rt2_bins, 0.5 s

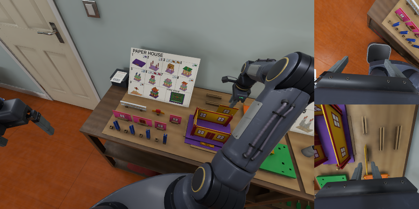R 399 -553 130, 0 0 -100, 84 -54 0, 26. L 324 277 362, 0 0 -100, 0 -100 0, 110. Base. Camera 45 -23 726, 60 -18 -78, -29 -96 0

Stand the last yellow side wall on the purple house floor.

0 128 128 97 128 128 128 195 128 128 128 128 128 128 0 128 128 128
